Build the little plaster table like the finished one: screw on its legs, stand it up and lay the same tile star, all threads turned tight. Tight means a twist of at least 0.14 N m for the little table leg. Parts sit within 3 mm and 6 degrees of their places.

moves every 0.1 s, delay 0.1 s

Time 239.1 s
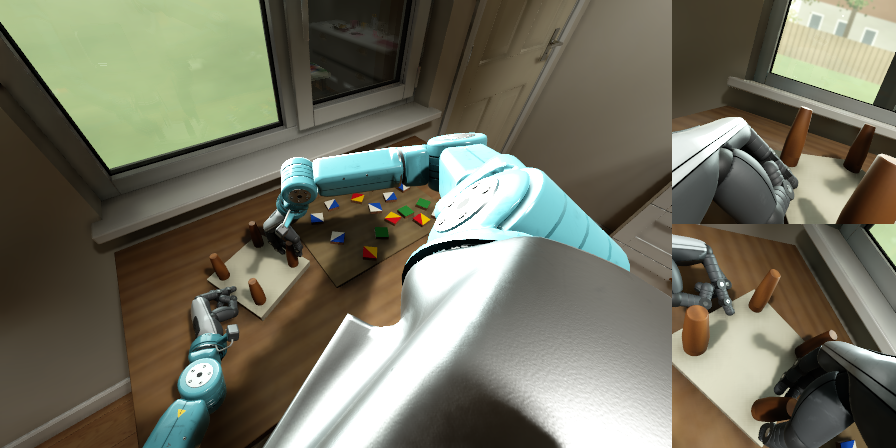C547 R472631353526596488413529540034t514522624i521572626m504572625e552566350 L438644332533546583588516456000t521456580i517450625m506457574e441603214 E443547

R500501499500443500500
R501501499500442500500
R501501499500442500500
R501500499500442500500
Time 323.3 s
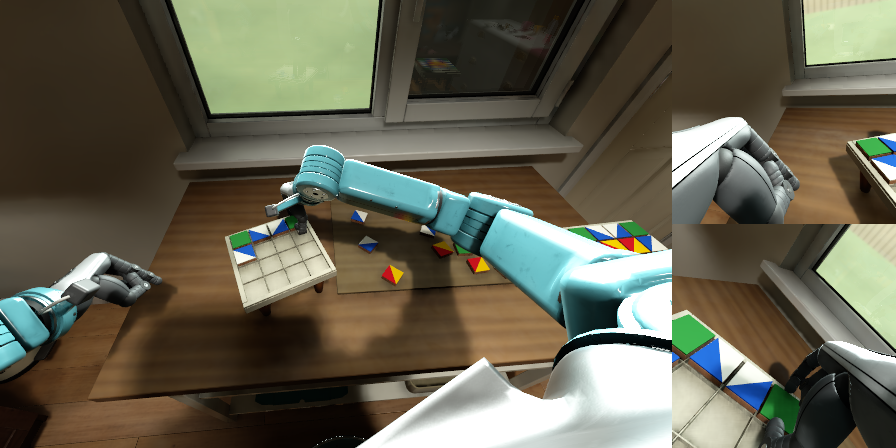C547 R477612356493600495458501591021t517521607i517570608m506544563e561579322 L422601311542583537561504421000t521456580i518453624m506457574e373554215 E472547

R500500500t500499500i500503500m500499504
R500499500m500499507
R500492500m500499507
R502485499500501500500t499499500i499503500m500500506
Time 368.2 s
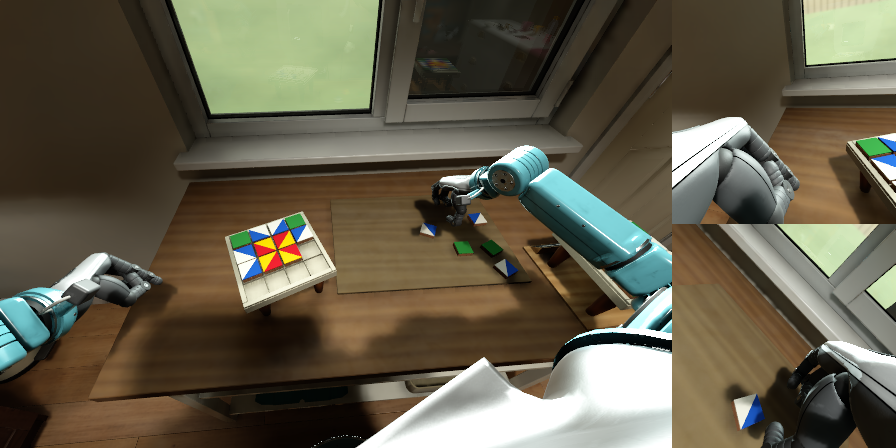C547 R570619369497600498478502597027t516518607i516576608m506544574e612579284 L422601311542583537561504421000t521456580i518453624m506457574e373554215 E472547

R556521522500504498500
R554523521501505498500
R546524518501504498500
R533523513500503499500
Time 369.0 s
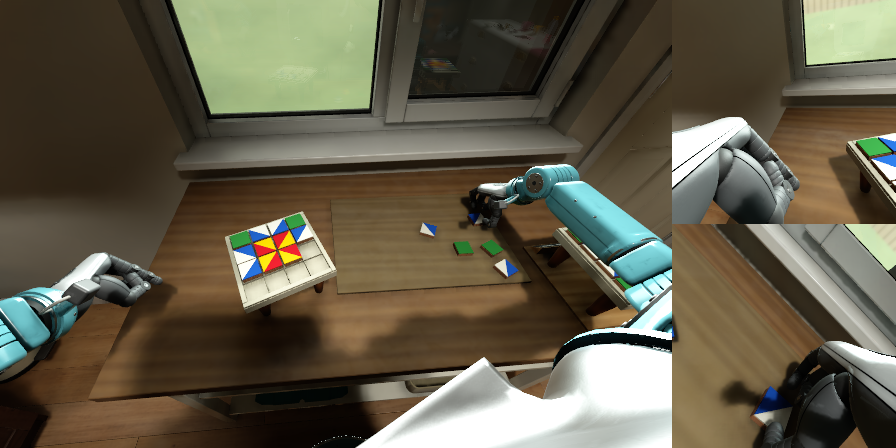C547 R601634381500600498486502599027t516518607i516576608m506544574e611579287 L422601311542583537561504421000t521456580i518453624m506457574e373554215 E472547

hold
R499507500
R499513499t500503500i500497500
R499511499t501505500i501495500
Ri501495500
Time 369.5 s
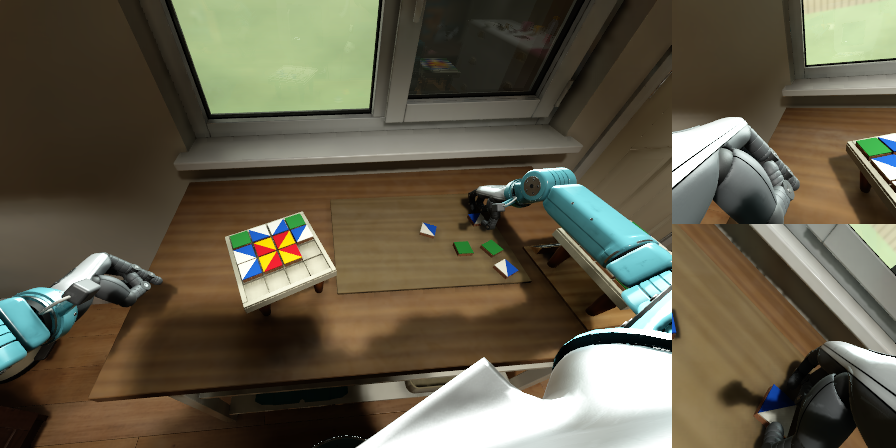C547 R600636381500600498486502599026t516518607i516576608m506544574e611580287 L422601311542583537561504421000t521456580i518453624m506457574e373554215 E472547

Ri501495500
Rt500500499i499500500
Rt500499499i500499499m500500499
R499498500t499501499i500497499m500500497
R494488498501496499500t500501500
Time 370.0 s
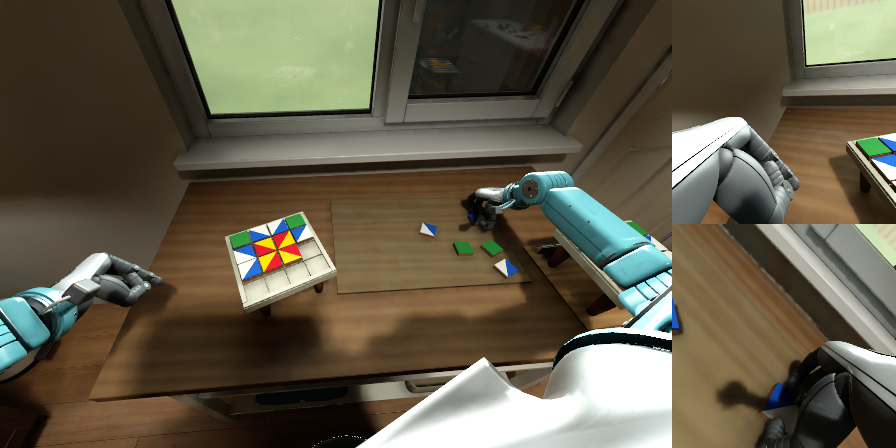C547 R600637381500600498486502599021t517521606i517571608m506544574e610580287 L422601311542583537561504421000t521456580i518453624m506457574e373554215 E472547

R485477494501492500500t500503499i500496499m500500497
R469472488500484500500t501504499i501495499m500500497
R455472483499478500500t500505499i501494499m500500497
R448474480500474500500i501493498m500500497
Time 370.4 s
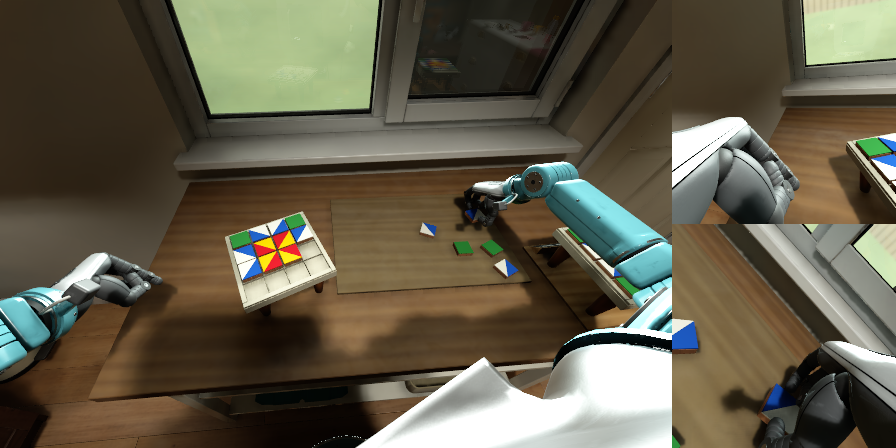C547 R594629378501600499474501597020t517522606i517570608m506544570e613578285 L422601311542583537561504421000t521456580i518453624m506457574e373554215 E472547

R446477479500473501500t500506498m500500497
R445479478499473501500i501493497m500500497
R444480478499473500500
R443482478500473500500m500500497
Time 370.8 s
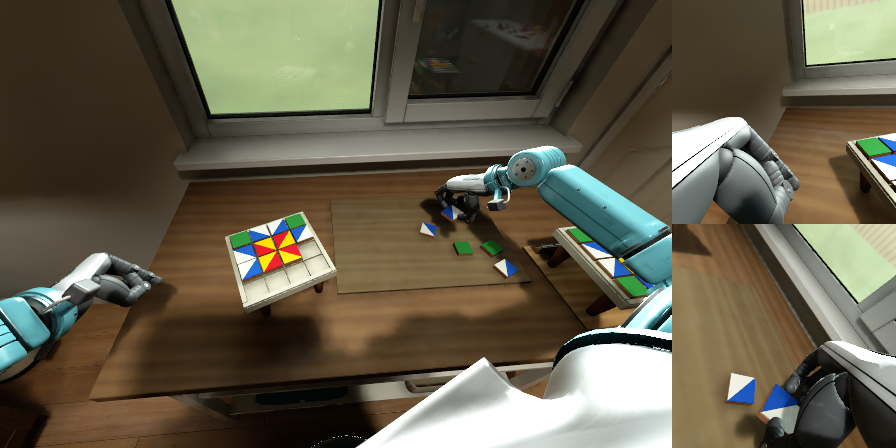C547 R571619370501600499440502580020t517522607i517570608m506544566e614574286 L422601311542583537561504421000t521456580i518453624m506457574e373554215 E472547

R443484478500473501500
R443485478499473501500
R443486479499473501500e480507525
R442487478500473501500
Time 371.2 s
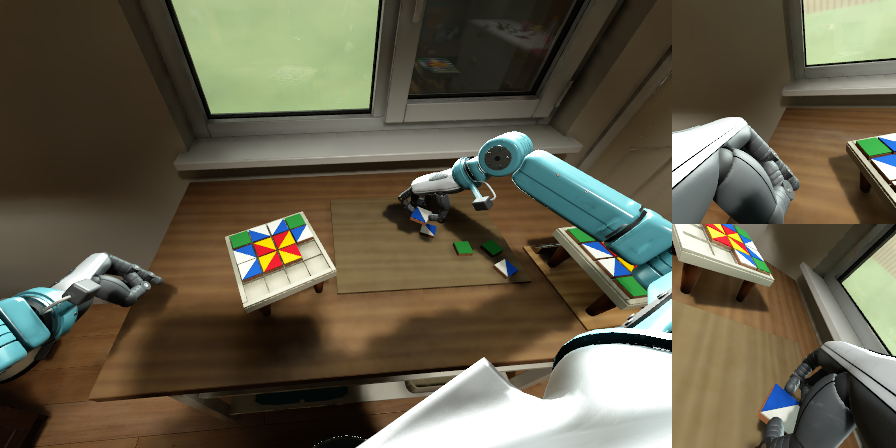C547 R548613361502600499414502552020t517522607i517570608m507544563e612571294 L422601311542583537561504421000t521456580i518453624m506457574e373554215 E472547

R441489478500473501500m500501499
R442490478500473501500
R442492478499473501500
R442494478499473500500
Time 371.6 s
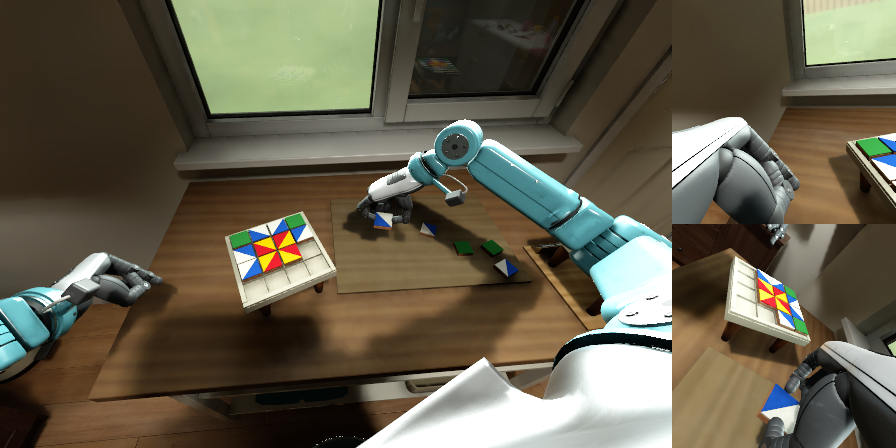C547 R524608351502600500401502515020t517522607i517570608m506545563e599577305 L422600311542583537561504421000t521456580i518453624m506457574e373554215 E472547

R442496478500474500500
R443499478500475501500
R447502479500476501500
R459506483500481500500
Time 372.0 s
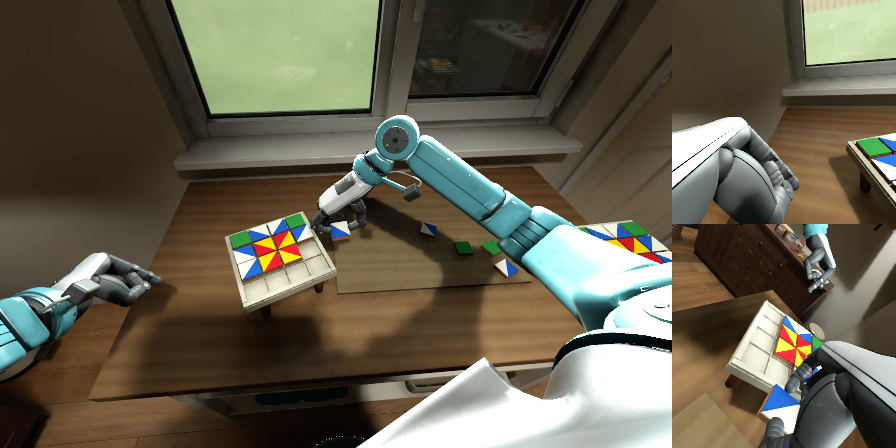C547 R499606342502600501403502477020t517522607i517570608m506545562e577582316 L422601311542583537561504421000t521456580i518453624m506457574e373554215 E472547

R472509489500487500500
R486506494500493501500
R495502498
R500500500
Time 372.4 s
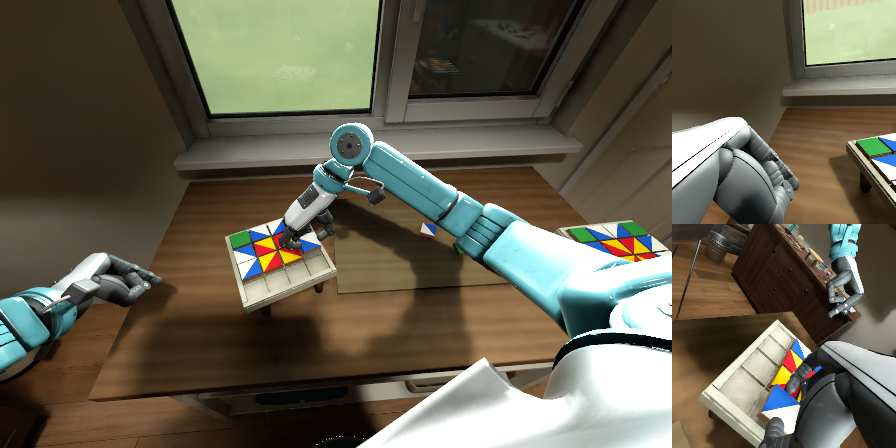C547 R486609337502600501410502457020t517522607i517570608m506545562e564583318 L422601311542583537561504421000t521456580i518453624m506457574e374554215 E472547

hold
hold
R501501501490500499500
R502503502483500498500
R501504502487500499500
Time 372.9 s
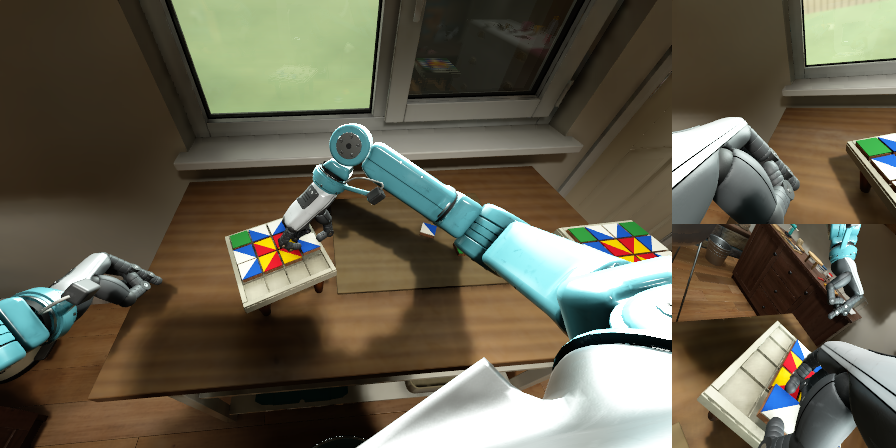C547 R486609337502600496410500456020t517522607i517570608m506545562e563583319 L422600311542583537561504421000t521456580i518453624m506457574e373554215 E472547

R500506500495500500500
R500506499499500500500
R500506500t500505498i501494498
Rt500502499i500498499
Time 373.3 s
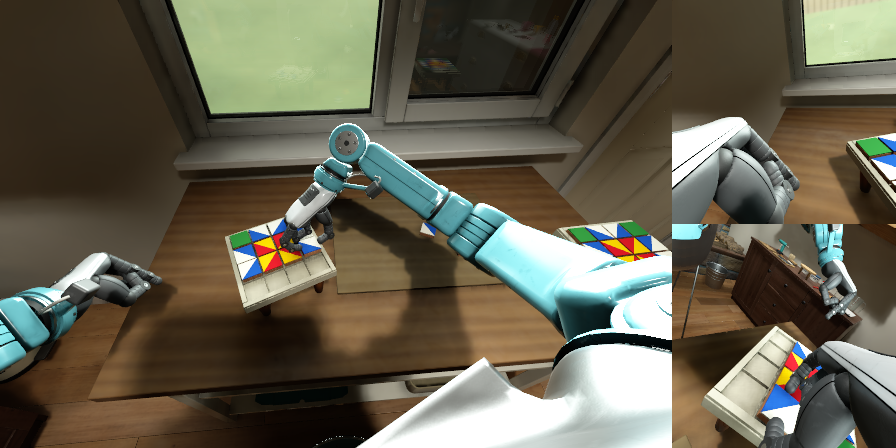C547 R486611337502599484410495457020t517522607i517570608m506545562e561584319 L422600311542583537561504421000t521456580i518453624m506457574e373554215 E472547

Rt500499500i500501500
Rt500498500i500501500
Rt500497500i500502500
Rt500499500i500503500m500499504
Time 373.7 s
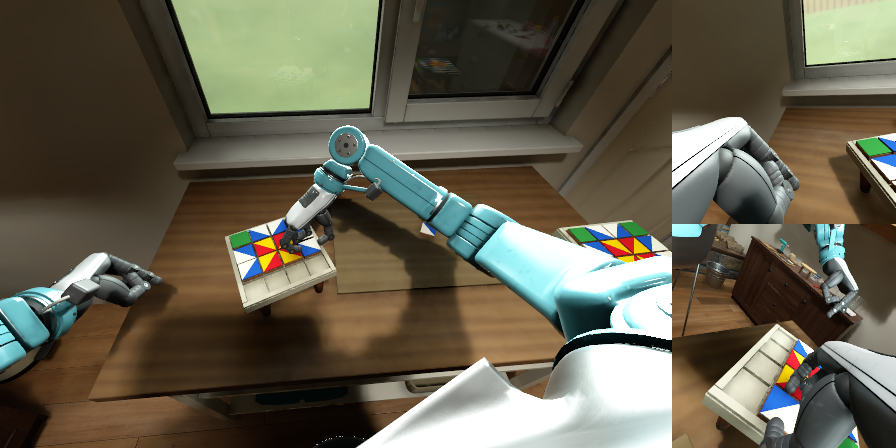C547 R486612337503599484410495457022t517521607i517571608m506545562e561584319 L422601311542583537561504421000t521456580i518453624m506457574e373554215 E472547

R500499500m500498507
R500492500m500498507
R503485500500502500500t499498500i499502500m500500506
R516486503501509500500m500501505
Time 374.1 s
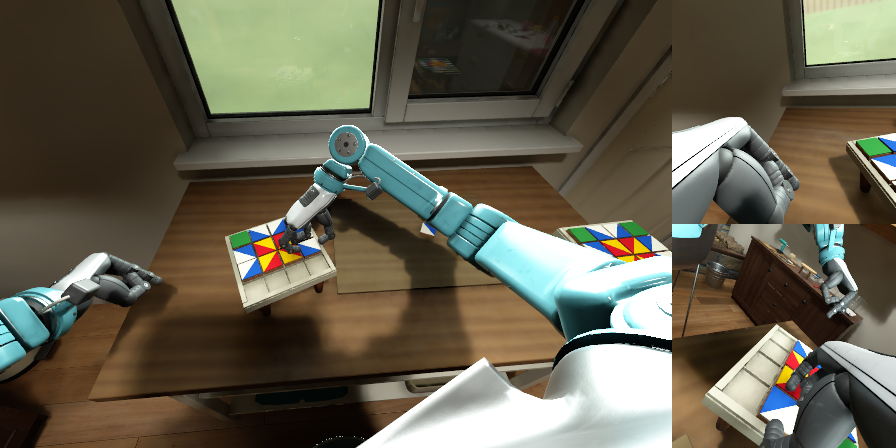C547 R486611337503599484410495457023t517520607i517573608m506543569e561584319 L422601311542583537561504421000t521456580i518453624m506457574e373554215 E472547

R533493506501518500500
R548499509502527500500
R556501511502532499500
R559504511502533499500
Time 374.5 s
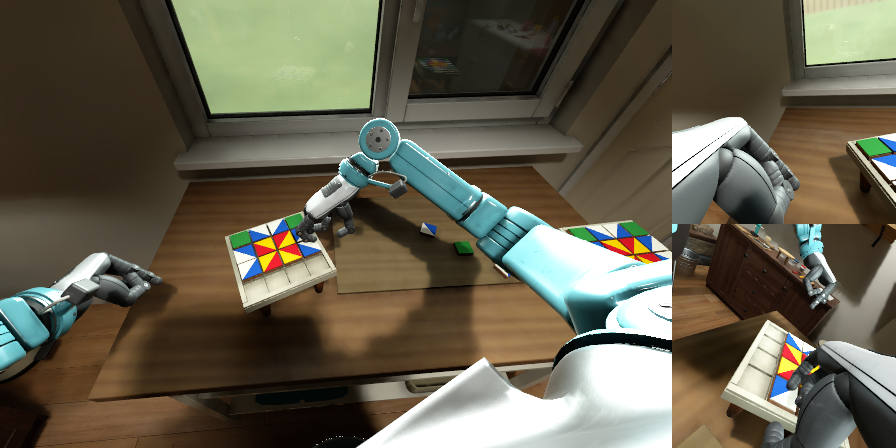C547 R498607339499599486402496479026t516518607i516575608m506544574e576583315 L422601311542583537561504421000t521456580i518453624m506457574e373554215 E472547

R559507511502533499500e563487463
R558509510503533498500e557482461
R556511510502533498500e550478461
R554513510501532498500e540480461
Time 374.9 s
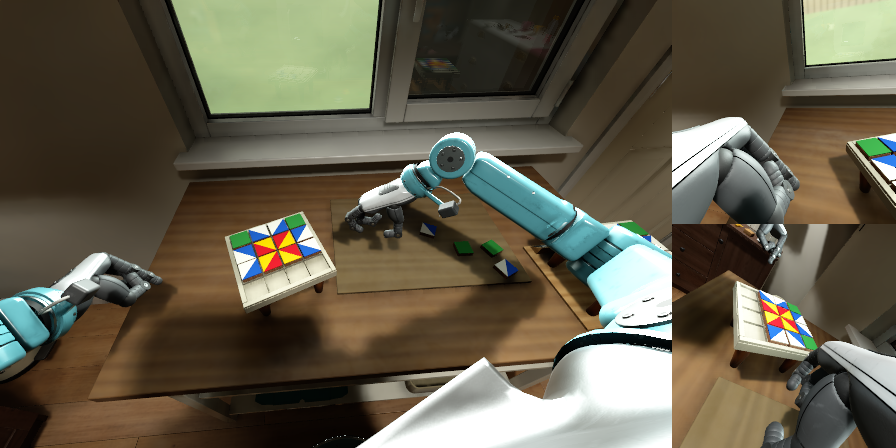C547 R523610344495599491404497528026t516518607i516575608m506544574e603578300 L422601311542583537561504421000t521456580i518453624m506457574e373554215 E472547

R554514510501532497500e528492460
R555516510501533496500e517506458
R557519510501534496500
R557521510501534497500
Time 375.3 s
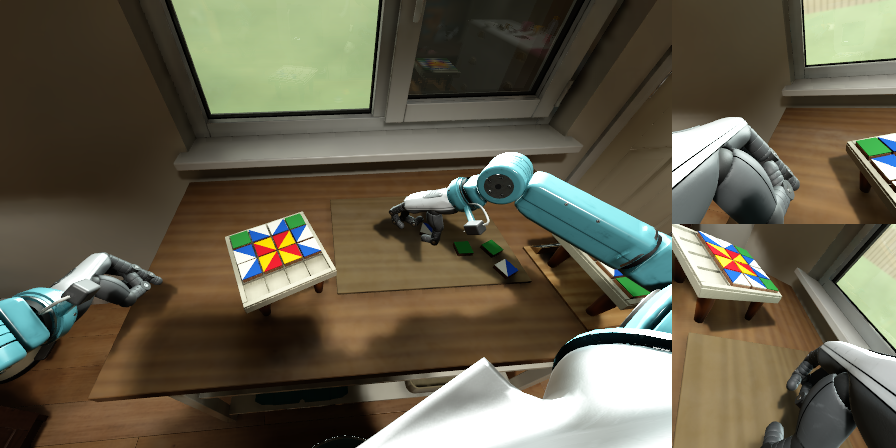C547 R546615348495600496427499568026t516518607i516575608m506544574e616575283 L422601311542583537561504421000t521456580i518453624m506457574e373554215 E472547

R557523510500534496500
R554526510500534496500
R551528509499533496500
R541527507499527497500
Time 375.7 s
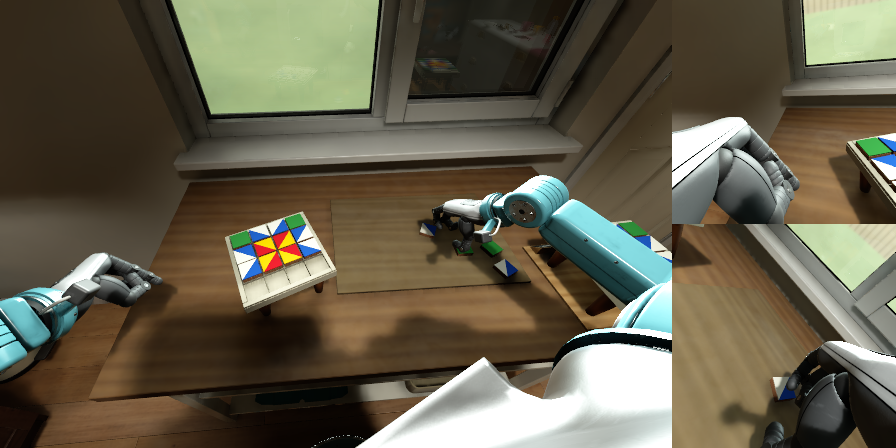C547 R569624353497600499468500595026t516518607i516575608m506544574e615582269 L422601311542583537561504421000t521456580i518453624m506457574e373554215 E472547

R528525504499519498500
R514518501499510499500
hold
hold
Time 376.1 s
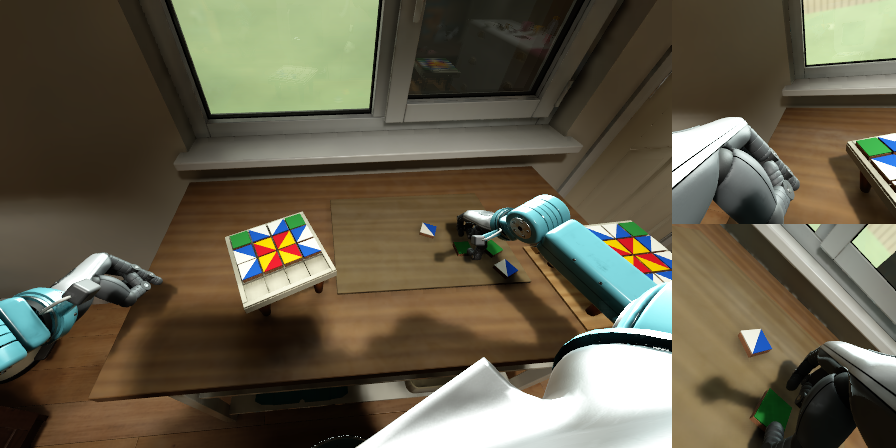C547 R582633355499600498496502600026t516518607i516575608m506544574e612587264 L422601311542583537561504421000t521456580i518453624m506457574e373554215 E472547

R499501500500500499500
hold
hold
R500507500
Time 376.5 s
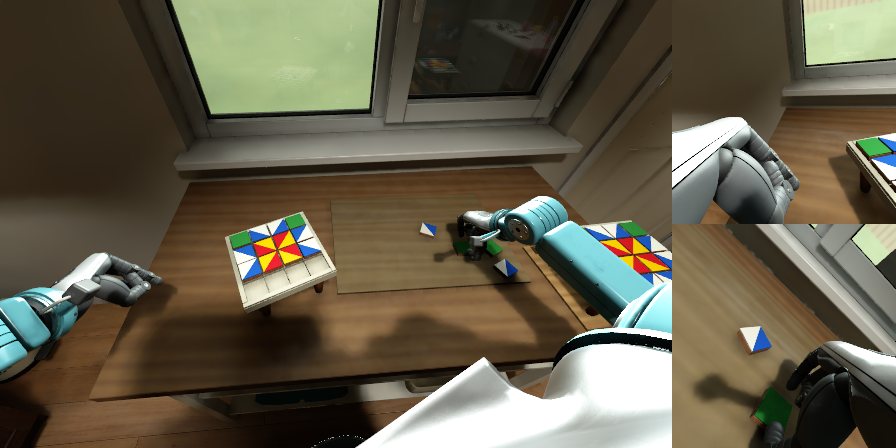C547 R582633355500600498497502600026t516518607i516575608m506544574e611588265 L422601311542583537561504421000t521456580i518453624m506457574e373554215 E472547

R500513500500499500500t501503500i501497500
R500511500t501505500i501495500
Ri501494500
Ri500494500
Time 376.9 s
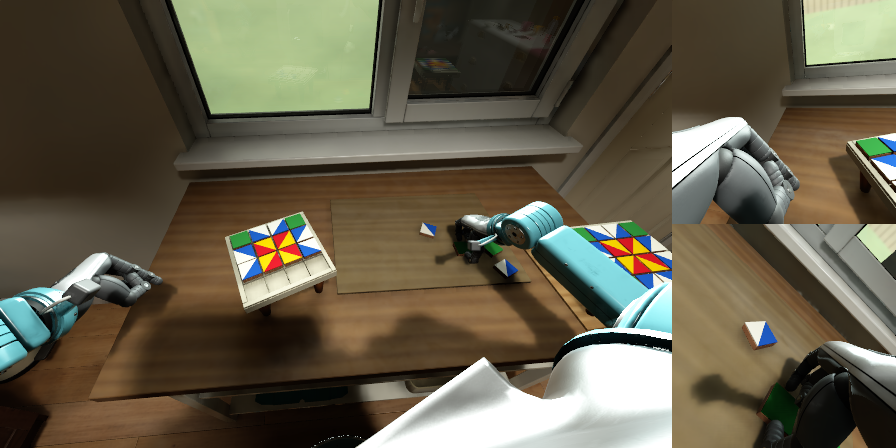C547 R582637355500600498496502600023t517520607i517572608m506544574e611589264 L422601311542583537561504421000t521456580i518453624m506457574e373554215 E472547

Rt500499499i500499499
Rt500501499i501497498m500500499
R499498499m500500497
R493487497500496500500t500504499i500496499
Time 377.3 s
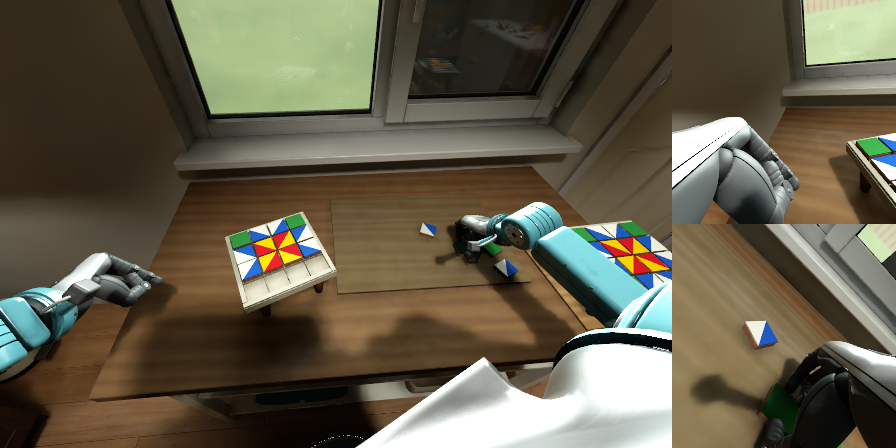C547 R582637355500600498496502600021t517521606i517570607m506544573e611589264 L422601311542583537561504421000t521456580i518453624m506457574e373554215 E472547

R484475495500491500500t500504499m500500497
R469468490500483500500t500505499i501494499m500500497
R455467485500476500500t500505498i501493498m500500497
R447469481499473500500t500506498m500500497
